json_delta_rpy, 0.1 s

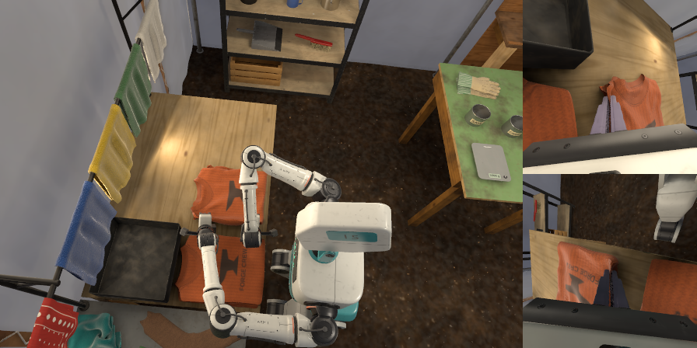R 313 -182 842, 3 -56 -83, -4 83 -56, 4. L 539 -173 830, 27 -61 -75, 4 -77 64, 5. Base. Camera 296 331 2304, 1 -46 -89, -99 -12 6

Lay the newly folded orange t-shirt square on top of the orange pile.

{"right": {"grip": 0.00}, "left": {"grip": 0.17}}
